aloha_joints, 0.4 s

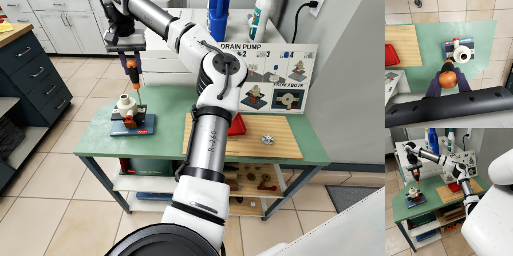R joints 44 105 -78 70 -78 106 -135, 829 -70 270, -1 2 -100, 27 96 2, 31. Torso joints 601. Base. Head -24 48. Camera 242 -32 591, 61 -27 -74, -40 -92 0
[0.760, 1.839, -1.356, 1.214, -1.362, 1.854, -2.355, 0.28, 0.601, 0.000, 0.000, 0.000, -0.412, 0.838]

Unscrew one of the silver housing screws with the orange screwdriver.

[0.783, 1.893, -1.425, 1.233, -1.287, 1.804, -1.377, 0.20, 0.601, 0.000, 0.000, 0.000, -0.412, 0.838]
